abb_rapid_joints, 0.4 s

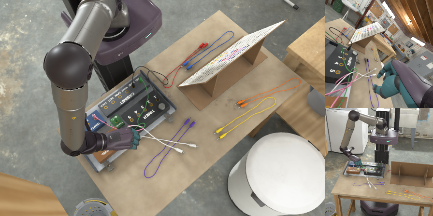R joints 41 65 -15 100 -115 -74 5, 365 -172 130, 17 27 -95, 34 89 31, 10, tips 15 29 124, 15 65 125, 6 43 74, -10 40 66, -22 39 60. Torso joints 866. Base. Camera 696 -234 1149, -33 21 -92, 63 77 -5
MoveAbsJ [41.2,64.6,-15.1,100.4,-115.4,-74.1,5.2], vmax, fine, tool0;
g_MoveTo 10.4;
Set_thumb [15.1,28.9,124.3];
Set_index [14.9,65.2,125.4];
Set_middle [6.5,43.4,74.1];
Set_ring [-10.0,40.1,66.2];
Set_little [-21.5,39.4,59.7];
Set_torso [866.0];
Set_base [0.0,0.0,0.0];

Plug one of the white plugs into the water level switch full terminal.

MoveAbsJ [35.4,64.3,-11.9,98.8,-119.7,-69.9,-5.9], vmax, fine, tool0;
Set_thumb [15.2,28.3,124.3];
Set_index [14.8,64.9,125.3];
Set_middle [6.4,43.5,74.3];
Set_ring [-10.1,40.0,65.9];
Set_little [-21.1,39.4,59.4];
Set_base [-0.2,0.0,0.0];
